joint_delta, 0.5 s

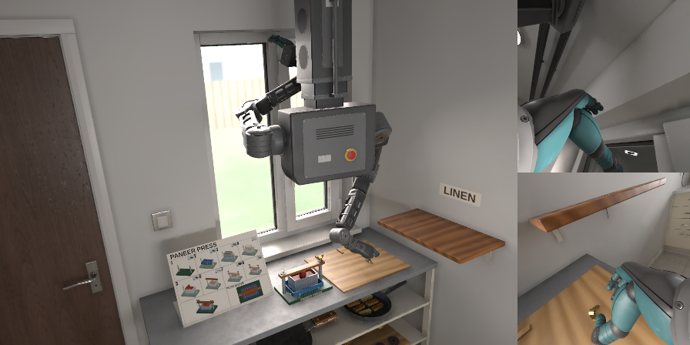R joints 42 19 -138 92 45 -94 -89, 141 -278 86, 56 -43 -71, -72 -67 -16, 31, tips 16 15 107, 16 78 108, 7 43 74, -10 40 66. L joints 98 -3 -60 102 -61 -115 55, 409 36 1068, 85 51 11, 35 -40 -85, 96, tips 15 12 123, 21 -106 124, 4 -106 125, -13 -107 122. Torso joints 688. Base. Camera -1219 576 982, 93 -23 -28, -26 -96 -7

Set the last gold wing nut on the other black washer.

R430521515449370525444500t500500500i500500500m500500500r499500500 B500500500
